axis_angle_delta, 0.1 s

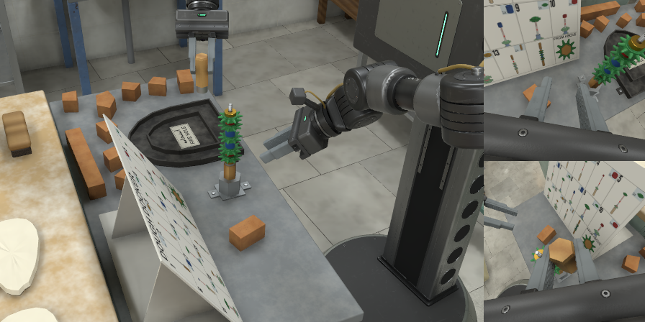R 544 -183 310, 40 65 -64, 85 -53 0, 25. L 508 21 213, 56 -53 -64, -69 -72 0, 34. Base. Camera 1104 833 985, -43 -65 -62, -84 54 2

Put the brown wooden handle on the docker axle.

right position: -2.4 4.7 1.3; rotation: -0.01 -0.02 1.00 5.3; gripper: 1.4
left position: 0.0 0.0 0.0; rotation: -0.14 0.99 0.06 0.1
